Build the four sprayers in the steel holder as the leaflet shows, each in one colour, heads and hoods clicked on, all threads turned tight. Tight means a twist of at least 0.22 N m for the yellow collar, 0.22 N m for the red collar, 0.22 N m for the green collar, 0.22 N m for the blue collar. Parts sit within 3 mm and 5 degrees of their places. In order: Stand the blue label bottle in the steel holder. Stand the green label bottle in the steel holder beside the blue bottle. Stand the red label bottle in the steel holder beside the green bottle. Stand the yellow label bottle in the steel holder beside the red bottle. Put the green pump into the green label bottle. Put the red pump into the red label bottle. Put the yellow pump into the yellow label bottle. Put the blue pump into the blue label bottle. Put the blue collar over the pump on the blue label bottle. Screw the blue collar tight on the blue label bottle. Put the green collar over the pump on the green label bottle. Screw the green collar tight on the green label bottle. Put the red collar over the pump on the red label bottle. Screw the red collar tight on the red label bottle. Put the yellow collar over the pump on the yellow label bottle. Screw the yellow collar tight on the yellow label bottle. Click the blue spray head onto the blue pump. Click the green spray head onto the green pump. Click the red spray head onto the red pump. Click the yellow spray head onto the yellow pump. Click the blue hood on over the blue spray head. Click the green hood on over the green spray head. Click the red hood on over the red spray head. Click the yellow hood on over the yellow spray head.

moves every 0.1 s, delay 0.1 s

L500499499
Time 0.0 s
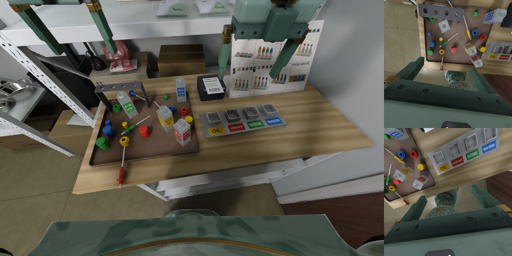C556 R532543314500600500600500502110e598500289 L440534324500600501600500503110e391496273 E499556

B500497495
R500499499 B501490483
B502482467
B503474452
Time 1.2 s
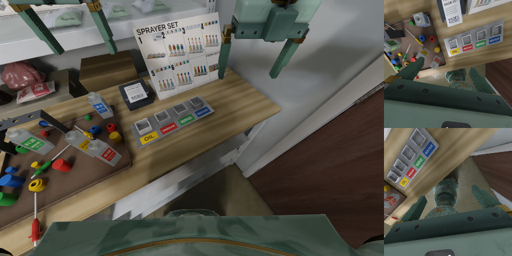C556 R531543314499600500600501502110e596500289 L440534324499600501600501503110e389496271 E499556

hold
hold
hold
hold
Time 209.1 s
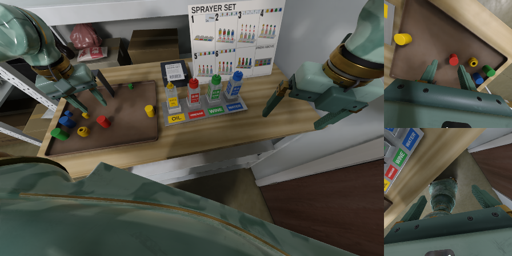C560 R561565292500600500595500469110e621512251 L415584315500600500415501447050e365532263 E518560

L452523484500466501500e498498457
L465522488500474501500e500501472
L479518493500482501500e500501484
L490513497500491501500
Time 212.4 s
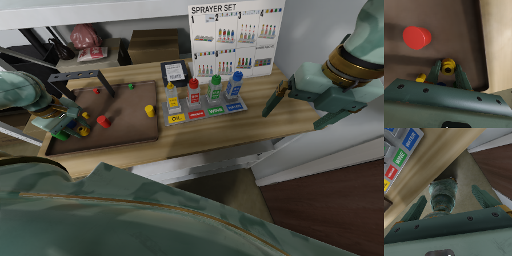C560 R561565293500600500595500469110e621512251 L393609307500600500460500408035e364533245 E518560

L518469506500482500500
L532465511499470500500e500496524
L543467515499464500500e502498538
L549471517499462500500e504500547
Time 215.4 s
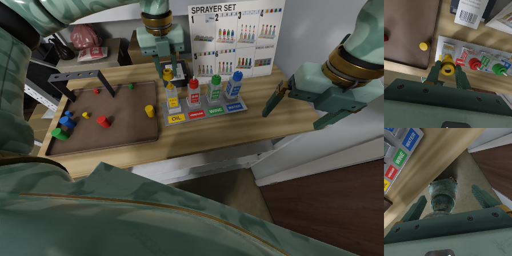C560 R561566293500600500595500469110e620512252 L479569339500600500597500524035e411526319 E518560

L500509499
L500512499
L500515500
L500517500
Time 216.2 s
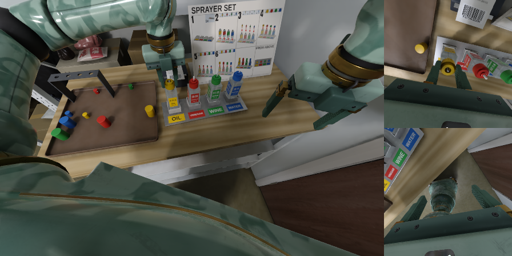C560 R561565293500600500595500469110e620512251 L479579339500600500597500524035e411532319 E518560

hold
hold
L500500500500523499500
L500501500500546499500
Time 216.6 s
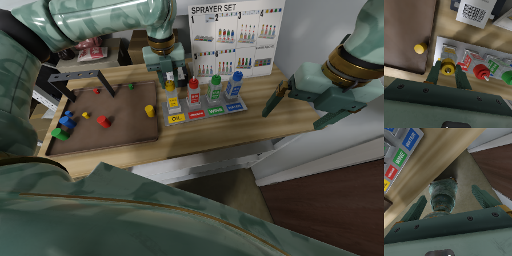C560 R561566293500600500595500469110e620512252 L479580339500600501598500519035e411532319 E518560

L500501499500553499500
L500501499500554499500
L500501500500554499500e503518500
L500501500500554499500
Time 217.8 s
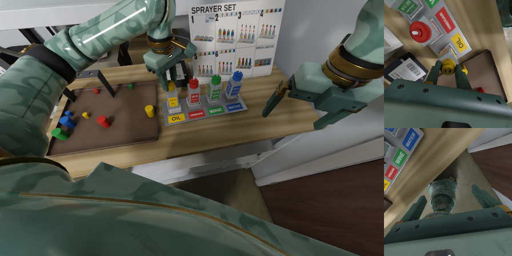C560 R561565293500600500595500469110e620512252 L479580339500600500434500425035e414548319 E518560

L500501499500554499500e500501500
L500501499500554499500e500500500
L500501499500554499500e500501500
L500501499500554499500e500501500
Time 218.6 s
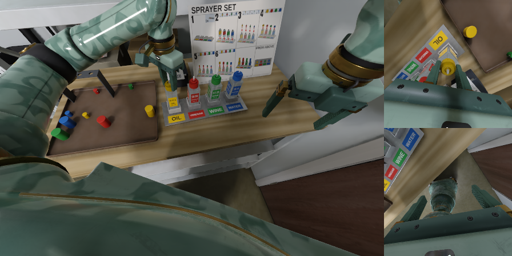C560 R561565293500600500595500469110e620513252 L479581339499600500432499573035e414548319 E518560

L500501500500554499500e499501500
L500501499499554499500
L500501499499554499500
L500501499500552499500
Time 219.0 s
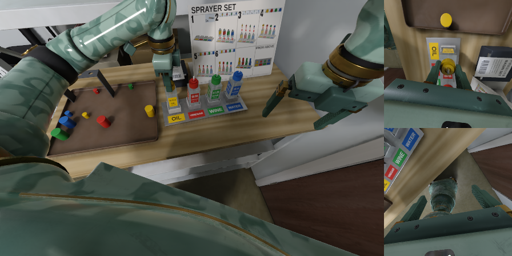C560 R561565293500600500595500469110e620512251 L479580339499600500508500600035e414548319 E518560

L500501499500542499500
L500501499499530500500
L500501500499516500500
hold
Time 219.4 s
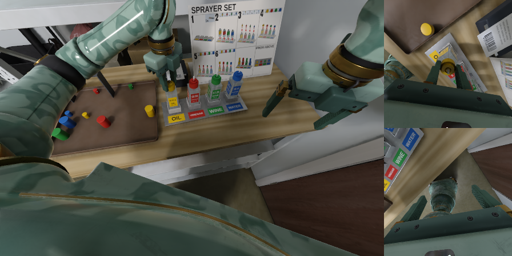C560 R561565293500600500595500469110e620512251 L479581339499600500560500580035e416553318 E518560

hold
L499501499500477500511
L500501499500454501500
L500500499499446501500
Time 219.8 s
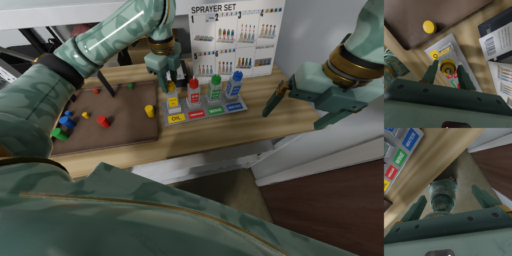C560 R561565293500600500595500469110e620512251 L479581339499600500541500591046e416553318 E518560

L500499499500446500500e495485501
L499499500500447500500
L500499500500447500500
L500499500500447500500
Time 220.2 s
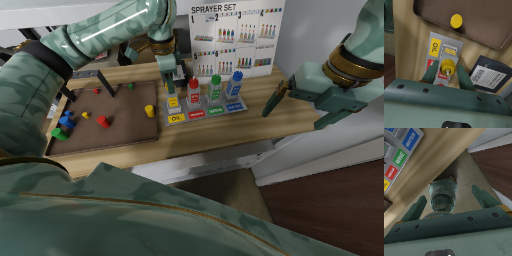C560 R561565293500600500595500469110e620512251 L479581339500600500460500592046e413546319 E518560

L500499499500447500500
L500499499500447501500
L500499499499447501500e498488500
L500499500499446500500
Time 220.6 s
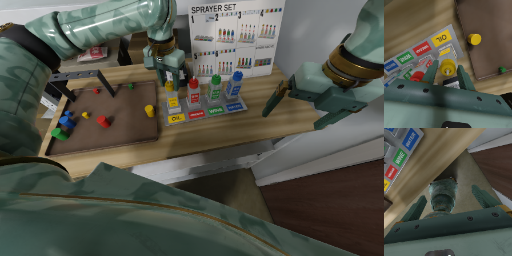C560 R561565293500600500595500469110e620512252 L479581339500600500406500533046e411538319 E518560

L499500500500446500500
L499500499500447501500
L500499499500447501500
L501499500500447501500
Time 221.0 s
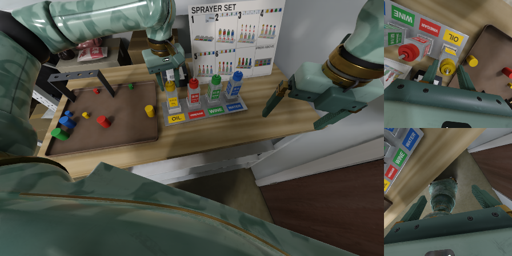C560 R561565293500600500595500469110e621512252 L479581339500600500412500453046e410533319 E518560

L500499499499447500500
L500499499499447500500
L500500500500447501500
L500500500500447501500
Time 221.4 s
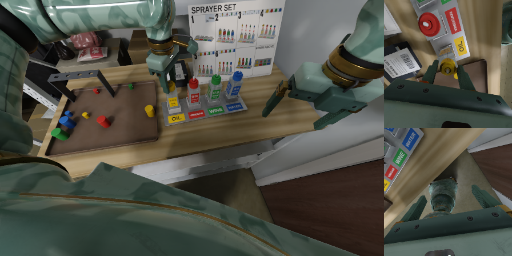C560 R561565293500600500595500469110e621512252 L479581339501600500475500403046e410527318 E518560

L500499499500447501500
L499499499500446500500
L499499500500448500500
L500499500499458500500
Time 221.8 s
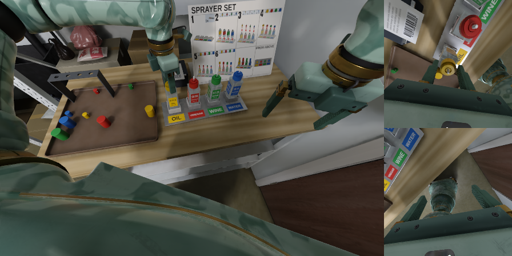C560 R561565293500600500595500469110e620512251 L479581339500600501554500416046e410521318 E518560

L500499499499474500481
L500500499500507500500
L500500499500539500500
L500500500500552499500
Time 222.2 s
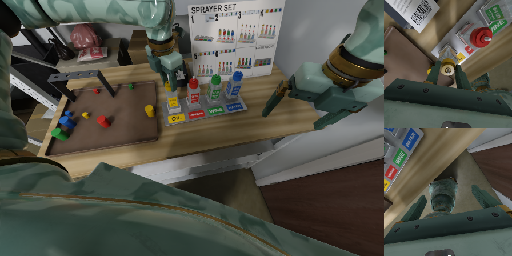C560 R561565293500600500595500469110e620512252 L479581339500600500565500424035e411519317 E518560

L500500500500554499500
L500500499500554499500
L500500499500554499500
L500500499500553499500
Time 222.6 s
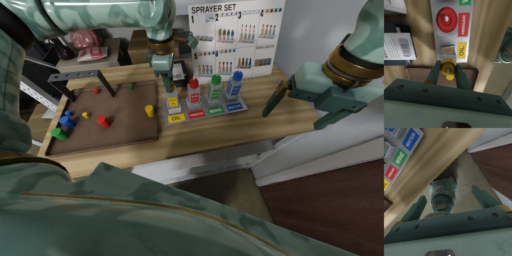C560 R561565293500600500595500469110e620512251 L479581339500600500488500401035e410525318 E518560

L500500499500553499500
L501500499500554499500
L501500499500553499500
L500500499500553499500
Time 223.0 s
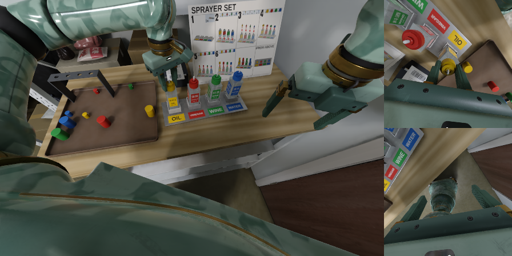C560 R561565293500600500595500469110e621512251 L479581339500600500419500442035e410531319 E518560

L500500499500554499500
L500500499500554499500
L500500499500553499500
L500500499500553499500
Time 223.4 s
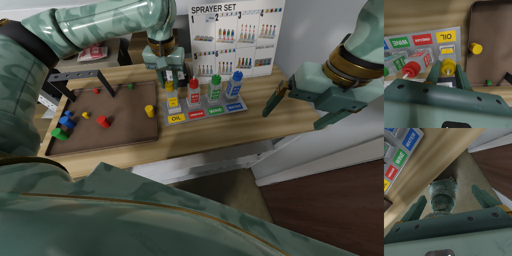C560 R561565293500600500595500469110e620512251 L479581339500600500402500520035e411537319 E518560

L500500499500554499500
L500500499500554499500
L500500499500553499500
L500500499500553500500
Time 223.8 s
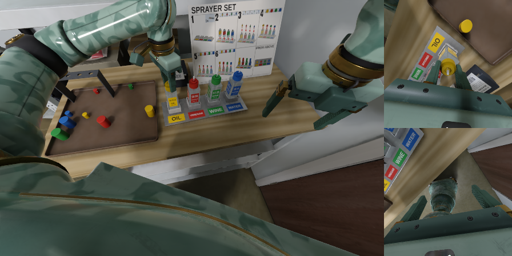C560 R561565293500600500595500469110e620512251 L479581339500600500449499586035e412543319 E518560

L500500499499553500500e506517499
L500500499499553499500
L500500499500552499500
L500500498500542500500
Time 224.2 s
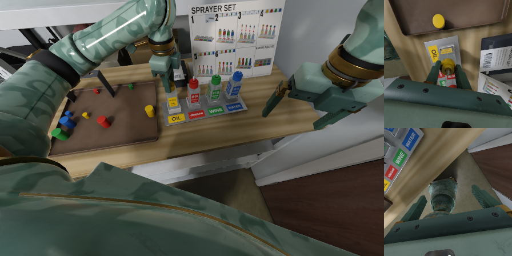C560 R561566293500600500595500469110e621512251 L479582339500600501528500596035e414550318 E518560

L500500499499529500500
L500500499499516500500
hold
hold
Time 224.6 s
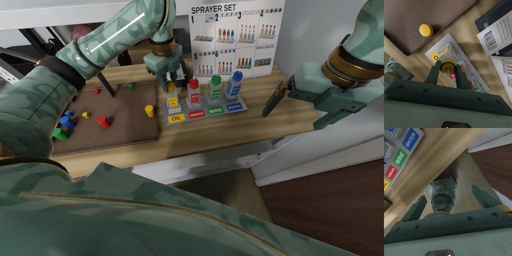C560 R561566293500600500595500469110e620512251 L479582339500600501562500579035e416554318 E518560

L500499499499477500511
L500499499499454500500e495488502
L499499499499447501500
L500500499499447501500
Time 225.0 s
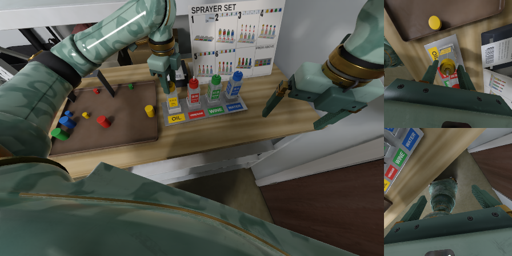C560 R561565293500600500595500469110e620512251 L479581339500600500521500598046e415551318 E518560

L500499500500446501500
L500499500500446500500
L499499500500447500500e497488500
L500499499500447501500
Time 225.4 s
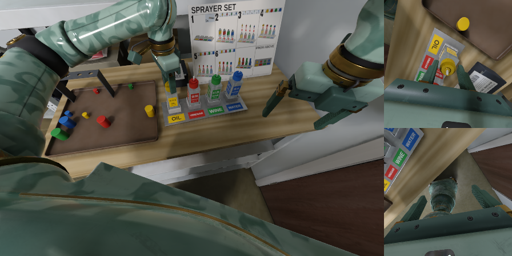C560 R561565293500600500595500469110e620512251 L479581339500600500442500581046e412543319 E518560

L500499499500447501500
L500499499500447500500
L500500500500447500500
L500500500500447501500
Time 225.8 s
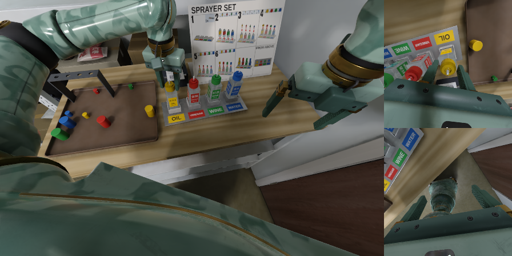C560 R561565293500600500595500469110e620512251 L479582339500600500401500513046e411537319 E518560

L500499499500447501500
L500499499500446500500
L499499499499446500500
L499499500499447501500
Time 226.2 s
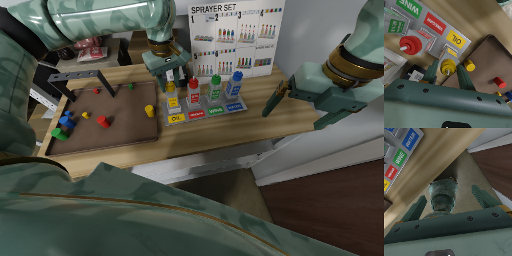C560 R561565293500600500595500469110e620512252 L479582339500600500424500435046e410531319 E518560

L500500500500447501500
L501500499500447501500
L500499499500447500500
L499499500500447500500
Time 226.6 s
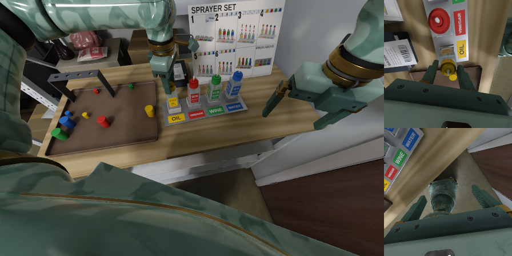C560 R561565293500600500595500469110e620512252 L479582339500600500496500400046e410525318 E518560

L499499500499447501500
L500499499499449501500
L500500499500458500500
L500500500500474500481
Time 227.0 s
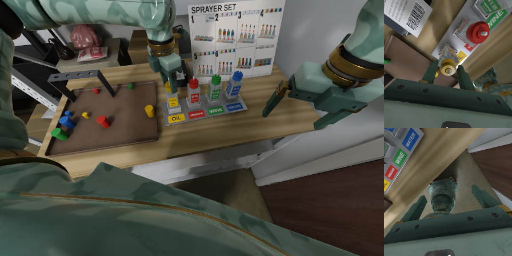C560 R561565293500600500595500469110e620512251 L479581339500600500568500426046e411519318 E518560

L500499500500507500500
L500499499500538500500
L500500499500552499500
L500500499500554499500
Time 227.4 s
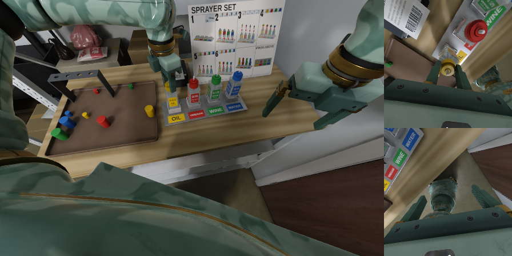C560 R561565293500600500595500469110e620512251 L479582339500600500548500412035e411520318 E518560

L500500499500553499500
L500500499500554499500
L500500499500554499500
L500499499500553499500
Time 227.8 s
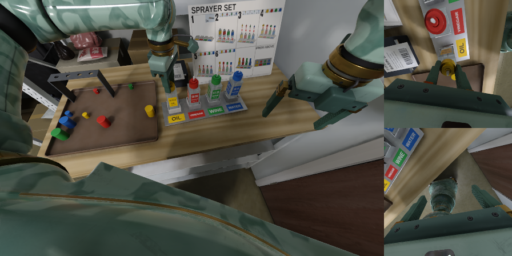C560 R561565293500600500595500469110e620512251 L479582339500600500468500405035e410526318 E518560

L500499499500553499500
L500500499500554499500
L500500499500554499500
L500500499500553500500
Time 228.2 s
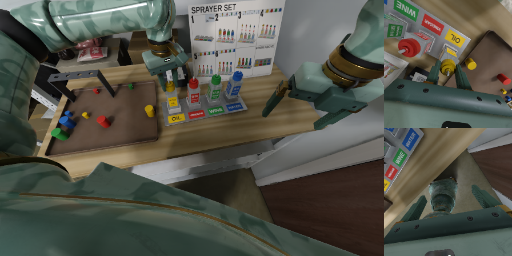C560 R561565293500600500595500469110e620512251 L479582339500600500408500460035e410532319 E518560

L500500499500553500500
L500500499500553499500
L500500499500553499500
L500500499500554499500
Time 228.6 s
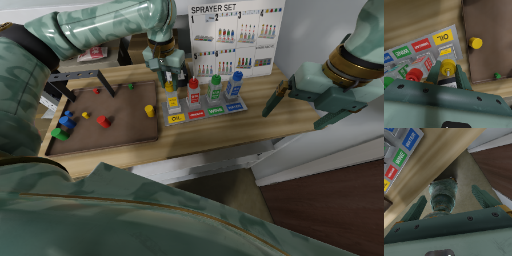C560 R561565293500600500595500469110e620512251 L479582339500600500408500540035e411538319 E518560

L500500499500554499500
L500499499500553499500
L500499499500553499500
L501500499499553500500e508518500
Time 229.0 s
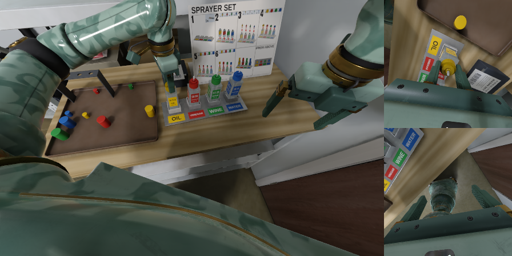C560 R561565293500600500595500469110e620512251 L479582339500600501467499595035e412544319 E518560

L500500499499553500500
L500500499500552499500
L500500498500542499500
L500500499499530500500
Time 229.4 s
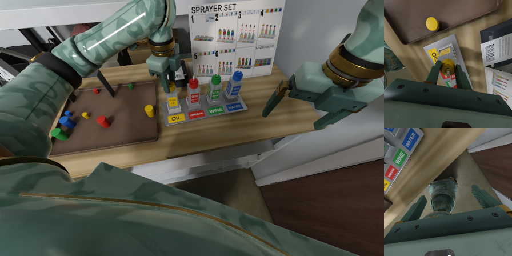C560 R561565293500600500595500469110e620512251 L479582339500600501544499590035e415552318 E518560

L500500499499516500500
hold
hold
L500499499
L500499499499496500511
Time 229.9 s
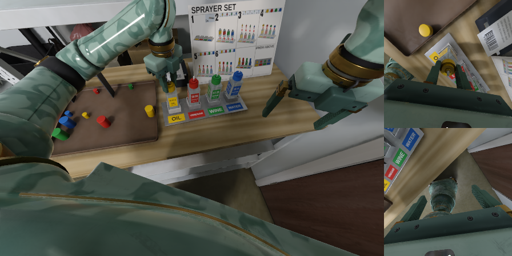C560 R561565293500600500595500469110e620512251 L479582339500600501562500579035e416554318 E518560

L500499499499478500500
L500499499500457501500
L500499499500448501500
L499499500500447500500e495487501
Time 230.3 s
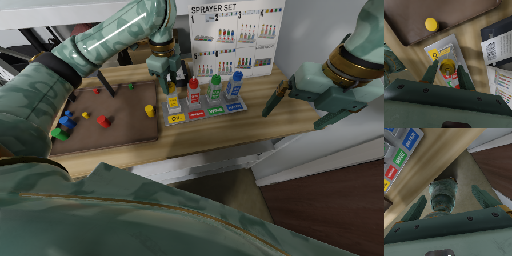C560 R561565293500600500595500469110e621512251 L479582339499600500531500595046e415551319 E518560

L499499500500447500500
L500500499499447500500
L500499499499447500500
L500499500500447501500
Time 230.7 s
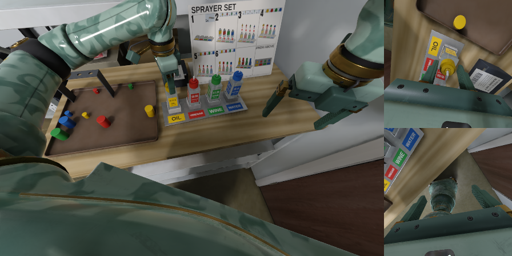C560 R561565292500600500595500469110e620512251 L479582339500600500452500587046e412544319 E518560

L500499500500448501500
L500499499500448500500
L500499499500447500500
L500500499500447501500
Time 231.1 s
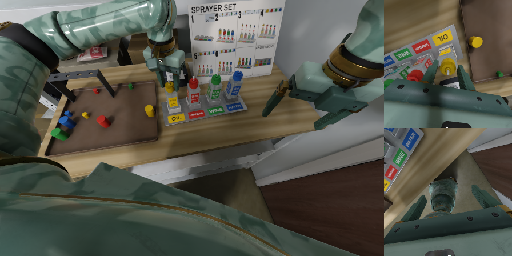C560 R561565292500600500595500469110e620512251 L479582339500600500403500525046e411537319 E518560

L500500500499447501500
L500499500499447500500
L500499499500447500500
L500499499500447501500
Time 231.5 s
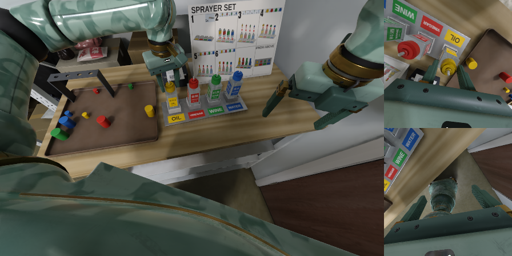C560 R561565292500600500595500469110e620512251 L479582339501600499416500445046e410531319 E518560

L500499500500447501500
L500499500500448501500
L500500499499448500500
L500500499499447500500
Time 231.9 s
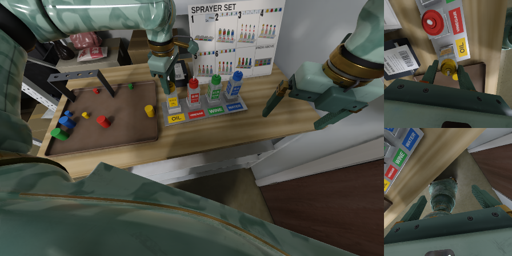C560 R561565292500600500595500469110e620512251 L479582339500600501482501402046e410525318 E518560

L499499499500447501500
L500499499500447501500
L500499500500447500500
L499499500500447500500
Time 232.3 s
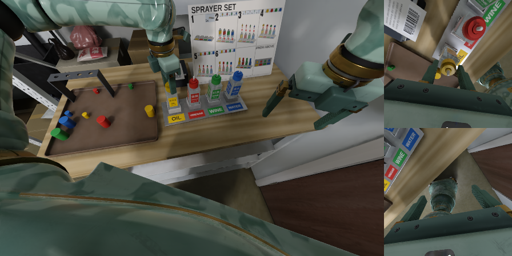C560 R561565292500600500595500469110e620512251 L479582339500600501560500420046e411519318 E518560

L499499499499447501500
L500499499499449501500
L500500500500458500500
L500500500500470500500
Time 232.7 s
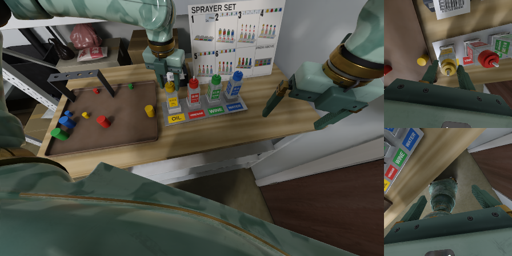C560 R561565292500600500595500469110e620512251 L479582339500600500599500489046e412513317 E518560

L500499500500485500500
hold
L500500499500500500500
hold
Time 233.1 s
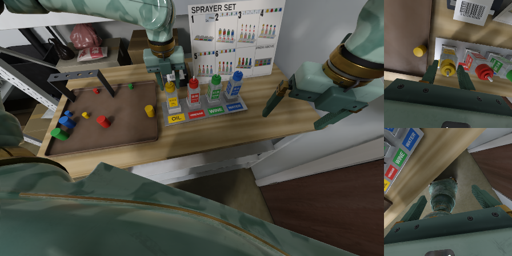C560 R561565292500600500595500469110e620512251 L479582339500600500599500517046e413511316 E518560

L500499499500504500481
L500499499500522500500
L500500499500541499500
L499500500500550499500
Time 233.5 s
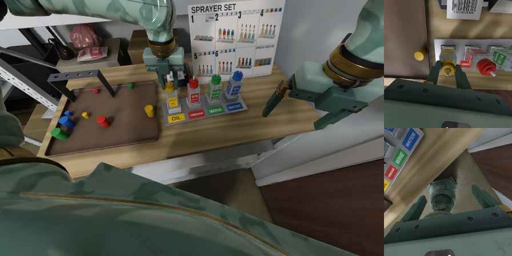C560 R561565292500600500595500469110e620512251 L479582339500600500600500493035e412512317 E518560

L500500499500552499500
L500500499500552499500
L500500499500551499490
L500500499500551499500
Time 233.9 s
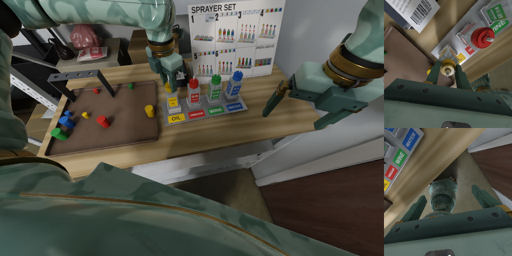C560 R561565292500600500595500469110e620512251 L479582339500600500565500424035e411519317 E518560

L500500499500551499500
L501500499500551499500
L501500499500551499500
L500500499500552499500
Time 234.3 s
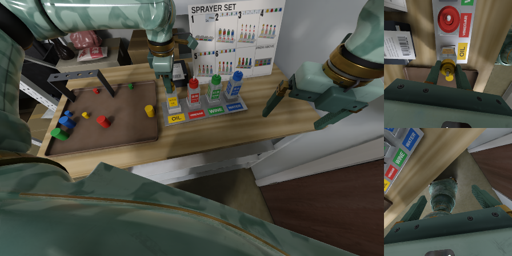C560 R561565292500600500595500469110e621512251 L479582339500600501492501400035e410525318 E518560

L500500499499552499500
L500500499499551499500
L501500498500551499500
L500500498500551499500
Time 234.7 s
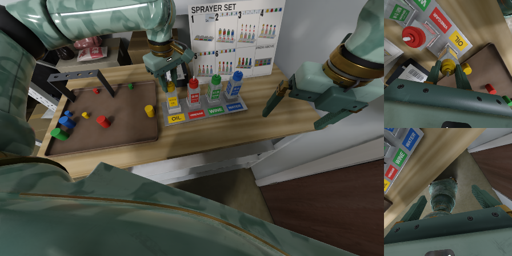C560 R561565292500600500595500469110e620512251 L479582339500600500423500436035e410530318 E518560

L500500498500551500500
L500500499500552500500
L500500499499552499500
L500500499499551499500
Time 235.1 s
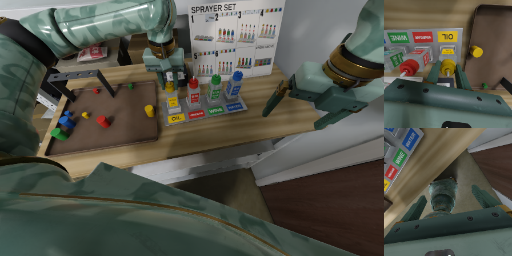C560 R561565292500600500595500469110e620512251 L479582339500600500401500511035e410536319 E518560

L500500499500551499500
L500500499500551500500
L500500499500549500500
L500500499499540499500
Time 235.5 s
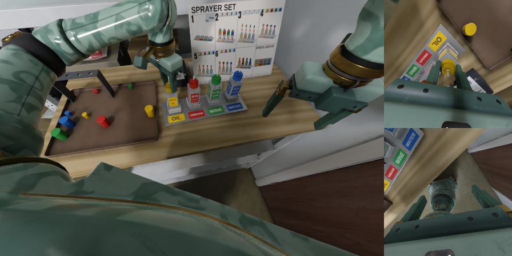C560 R561565292500600500595500469110e620512251 L479582339499600500437499578035e412542319 E518560

L500500499499530499500
L500500499500518500500
hold
hold
